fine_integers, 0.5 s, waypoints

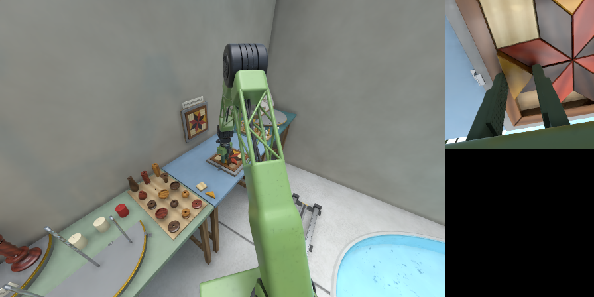R 809 -9 35, 0 -1 -100, 65 -76 0, 33. Base. Head -12 36. Camera 26 176 721, 79 -17 -58, -21 -98 0
80927,-884,3545,29398,10922,-37,3311,0,0,0,-2125,6215

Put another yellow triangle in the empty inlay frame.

80937,-895,2940,29467,10948,37,4328,7,-19,1,-2097,6219
